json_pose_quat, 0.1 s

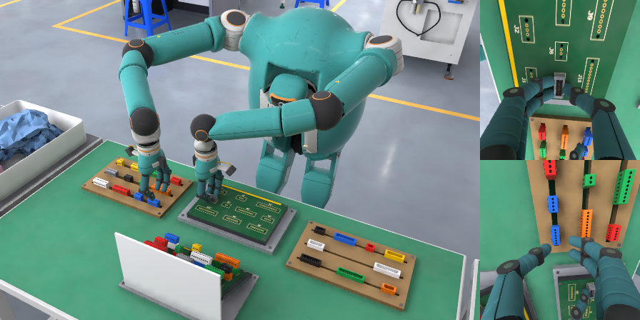R 523 -238 62, -5 0 -100, -100 1 5, 26, tips 0 -22 145, 12 21 147, -12 21 147. L 455 -103 47, -6 0 -100, 100 0 -6, 9, tips 0 12 145, 12 -14 146, -12 -14 146. Base. Camera 1302 399 880, -73 -35 -58, -44 90 2
{"right": {"position": [0.523, -0.238, 0.062], "rotation": [0.016, 0.705, -0.709, -0.018], "gripper": 0.026, "thumb": [0.000, -0.022, 0.145], "index": [0.012, 0.021, 0.147], "middle": [-0.012, 0.021, 0.147]}, "left": {"position": [0.455, -0.103, 0.047], "rotation": [0.022, -0.708, -0.706, 0.020], "gripper": 0.009, "thumb": [0.000, 0.012, 0.145], "index": [0.012, -0.014, 0.146], "middle": [-0.012, -0.014, 0.146]}, "base": [0.000, 0.000, 0.000]}

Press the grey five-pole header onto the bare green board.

{"right": {"position": [0.524, -0.238, 0.063], "index": [0.012, 0.021, 0.146], "middle": [-0.012, 0.021, 0.146]}, "left": {"position": [0.454, -0.103, 0.041], "rotation": [0.025, -0.708, -0.706, 0.021], "gripper": 0.000, "thumb": [0.000, 0.001, 0.139], "index": [0.012, -0.006, 0.143], "middle": [-0.012, -0.006, 0.143]}}
